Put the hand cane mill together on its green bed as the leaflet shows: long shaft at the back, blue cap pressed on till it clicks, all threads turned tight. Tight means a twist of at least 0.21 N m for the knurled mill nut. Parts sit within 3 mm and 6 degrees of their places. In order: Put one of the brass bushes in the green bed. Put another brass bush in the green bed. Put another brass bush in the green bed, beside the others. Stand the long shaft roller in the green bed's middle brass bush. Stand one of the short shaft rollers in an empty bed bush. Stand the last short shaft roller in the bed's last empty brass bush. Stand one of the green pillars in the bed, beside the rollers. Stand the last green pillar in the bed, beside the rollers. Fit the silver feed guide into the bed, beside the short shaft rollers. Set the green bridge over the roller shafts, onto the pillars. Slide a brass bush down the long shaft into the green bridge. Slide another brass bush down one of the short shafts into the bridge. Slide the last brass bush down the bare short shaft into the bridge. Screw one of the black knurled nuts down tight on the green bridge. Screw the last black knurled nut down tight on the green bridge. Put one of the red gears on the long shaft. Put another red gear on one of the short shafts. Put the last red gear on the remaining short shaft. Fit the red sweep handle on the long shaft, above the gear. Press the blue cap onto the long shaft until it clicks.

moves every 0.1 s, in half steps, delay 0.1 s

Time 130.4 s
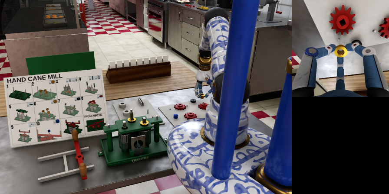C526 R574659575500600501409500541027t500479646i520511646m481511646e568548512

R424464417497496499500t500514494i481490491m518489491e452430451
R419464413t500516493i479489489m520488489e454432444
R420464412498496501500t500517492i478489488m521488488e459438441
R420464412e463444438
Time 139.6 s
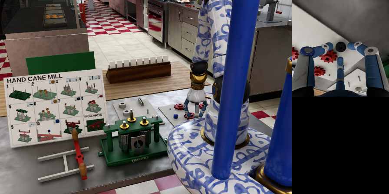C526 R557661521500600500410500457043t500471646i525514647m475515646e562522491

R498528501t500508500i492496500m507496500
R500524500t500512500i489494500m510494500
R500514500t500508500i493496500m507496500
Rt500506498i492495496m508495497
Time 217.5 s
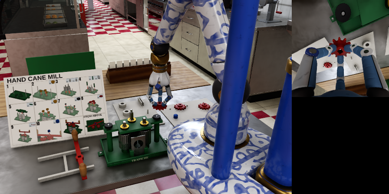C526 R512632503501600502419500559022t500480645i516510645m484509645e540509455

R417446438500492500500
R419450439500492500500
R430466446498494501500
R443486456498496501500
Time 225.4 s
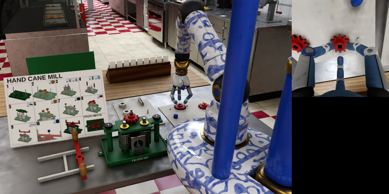C526 R544660561500600500413500549038t500472647i523513646m477514646e543540503

hold
R497498499
hold
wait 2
R503512498
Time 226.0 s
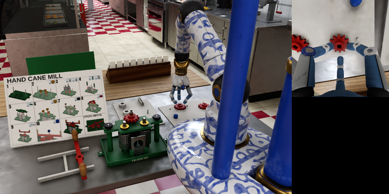C526 R543660561500600500413500549038t500472647i523513646m477514646e542539503

R505524497t500503500i499499500m501499500
R503526498t500508500i494497500m506496500
R502522499t500511500i491495500m509495500
R500512500t500501500i498499500m502499500
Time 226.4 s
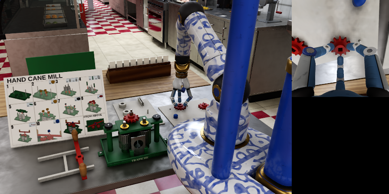C526 R544664560500600500413500549034t500476647i522512646m478512646e543542504

R498504501t500505498i494497498m506497498
Rt500511495i486492493m513492493
Rt500518492i479488488m521488488
hold
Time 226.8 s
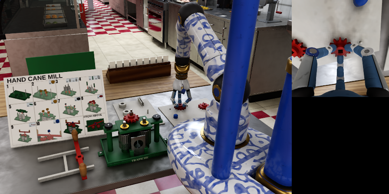C526 R544665560500600500413500550022t500481646i517510646m483509646e543542505

Rt500516492
R497498499
R496478498t500515492
R494452492500498500500
R483436468500496500500
R469436444500494500500
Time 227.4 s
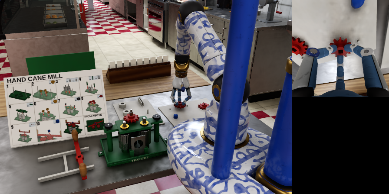C526 R543660559500600500413500549022t500482645i517510645m483509645e543539502

R456444421500492500500
R447452405500492500500
R446456399499490498500
R445456397497490499500
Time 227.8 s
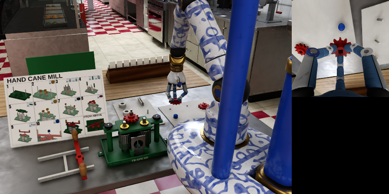C526 R534648543500600501410499544022t500482645i517510645m483509645e540525488

R443458399498492501500e490454417
R443458399498492501500
R442458397497490499500
R443458399497490499500
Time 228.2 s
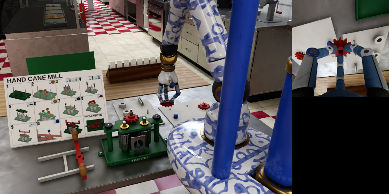C526 R524640523500600501408499539022t500482645i517510645m483509645e539514469

R443458399497490499500
R445456397497492499500
R443456399500492500500
R444460400500490500500
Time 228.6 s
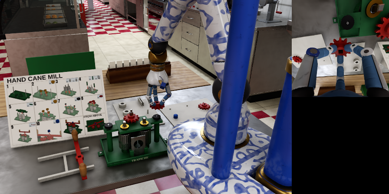C526 R510629498500600501405500531022t500482645i517510645m483509645e544507453

R451474410497492499500
R458490427497494499500
R473512453
R486526476498496501500
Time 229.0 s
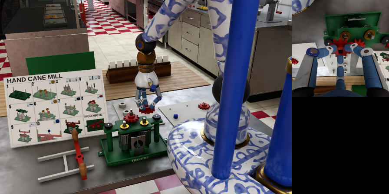C526 R501624480501600501403500526022t500482645i517510645m483509645e548505445

R495520489
hold
hold
hold
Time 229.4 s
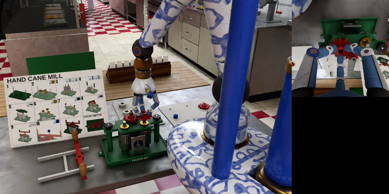C526 R498628475500600501403500524021t500482645i517510645m483509645e545506446

hold
R500502500
R500506500
R500508500500502500500
